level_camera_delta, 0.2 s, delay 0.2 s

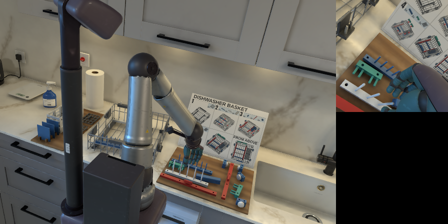R 192 799 1041, -5 99 -13, 34 14 93, 25, tips 15 27 124, 21 67 126, 4 67 126, -13 67 122, -28 69 109. Base. Camera 900, 6 47 88, 99 -13 0

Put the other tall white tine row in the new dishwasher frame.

R501568500500500500501t500500500i500500500m500500500r500500500l500501500 B500500500
